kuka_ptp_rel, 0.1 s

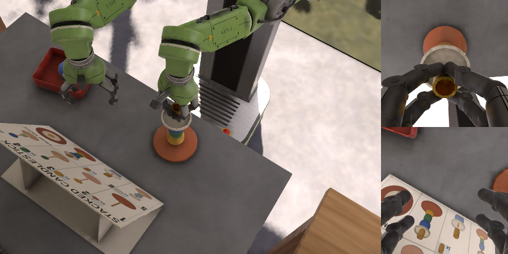R joints -7 20 62 30 122 146 8, 606 -133 201, 0 1 -100, -51 86 0, 82, tips 18 -49 147, 18 49 147, -18 49 146, -18 -49 146. L joints -16 -1 90 22 56 -143 151, 531 73 202, 0 0 -100, -18 -98 0, 0, tips 20 6 146, 18 -8 146, -18 -7 146, -18 9 146. Torso joints 729. Base. Camera 972 307 1073, -42 -18 -89, -49 87 5

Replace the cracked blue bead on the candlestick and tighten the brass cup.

R: GRIP(82.0)
L: PTP_REL {A1 -0.10, A2 -0.29, A3 -0.36, A4 0.38, A5 -0.42, A6 0.55, A7 -0.32}
